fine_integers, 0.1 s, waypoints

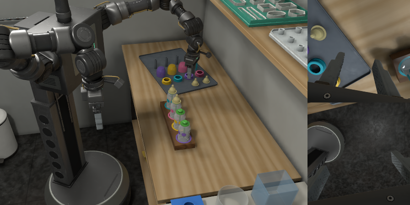R 394 -361 1180, 0 1 -100, 53 -85 0, 110. L 551 382 947, 0 0 -100, -10 -99 0, 50. Base. Camera 854 -1061 1855, -27 75 -61, 94 35 1
39357,-36111,117983,-30133,-8726,-68,11000,55061,38167,94656,31347,-1585,-52,5000,0,0,0

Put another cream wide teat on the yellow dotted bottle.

39374,-36135,117952,-30226,-8563,-17,11000,55192,41505,93584,31335,-1976,-70,5000,-3,0,-2
